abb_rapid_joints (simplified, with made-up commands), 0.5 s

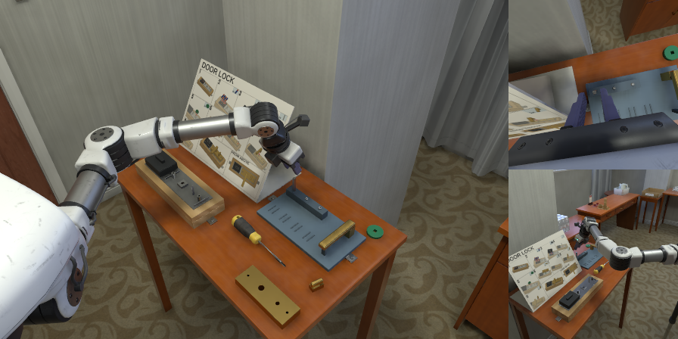R joints -32 90 84 91 106 75 -40, 872 -164 131, 41 -15 -90, -35 -94 0, 26. Torso joints 632. Base. Camera 79 -504 865, 65 38 -65, 48 -88 -4
MoveAbsJ [-31.7,90.1,84.4,90.6,106.3,75.3,-40.1], v10, fine, tool0;
g_MoveTo 26.5;
Set_torso [631.6];
Set_base [0.0,0.0,0.0];

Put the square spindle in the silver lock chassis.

MoveAbsJ [-31.1,88.4,86.1,89.5,108.1,73.3,-39.9], v50, fine, tool0;
Set_base [0.2,0.0,0.0];
